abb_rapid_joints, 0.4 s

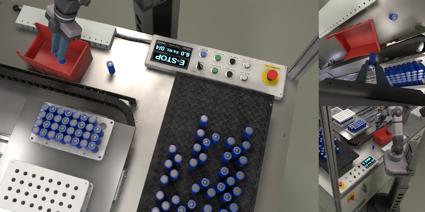R joints 79 27 104 1 22 -1, 165 -535 1077, 9 -45 -89, 98 20 0, 25. Torso joints 930. Camera 833 -504 2141, -29 16 -94, 49 87 0
MoveAbsJ [79.0,27.4,103.5,0.6,21.6,-0.7], vmax, fine, tool0;
g_MoveTo 25.0;
Set_torso [929.7];

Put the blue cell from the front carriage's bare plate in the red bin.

MoveAbsJ [86.3,34.3,103.9,0.7,14.2,-1.0], vmax, fine, tool0;
g_MoveTo 0.0;
